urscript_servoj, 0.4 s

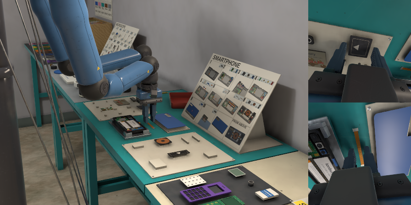R joints -32 12 87 0 -98 -57, 444 10 21, 0 0 -100, 100 -2 0, 20. L joints -2 10 90 0 -101 3, 498 197 31, 0 0 -100, 0 -100 0, 56. Torso joints 702. Base. Camera -170 -1396 585, 39 87 -31, 91 -41 0
servoj([-0.5555, 0.2011, 1.5170, 0.0006, -1.7184, -0.9963]) # right
rq_move(200) # right
servoj([-0.0423, 0.1776, 1.5783, 0.0021, -1.7605, 0.0446]) # left
rq_move(104) # left
set_torso([0.702])
set_base([0.000, 0.000, 0.0000])

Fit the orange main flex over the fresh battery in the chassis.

servoj([-0.5545, 0.2001, 1.4805, 0.0007, -1.6811, -0.9929]) # right
servoj([-0.0424, 0.1763, 1.5416, 0.0021, -1.7211, 0.0447]) # left
set_base([0.000, 0.000, 0.0001])
